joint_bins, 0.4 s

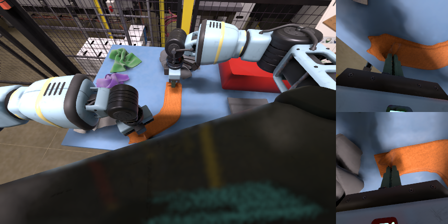R joints 109 33 -93 92 -97 82 -12, 535 -160 42, 0 1 -100, -95 32 1, 3. L joints 110 21 -100 122 78 -82 117, 347 41 41, 0 -1 -100, 25 -97 1, 3. Torso joints 404. Base. Head -17 63. Camera 175 -19 489, 43 -13 -89, -30 -95 0

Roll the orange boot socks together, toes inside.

126 124 127 124 126 126 128 5 126 131 126 128 125 130 125 3 128 128 128 128 128 128
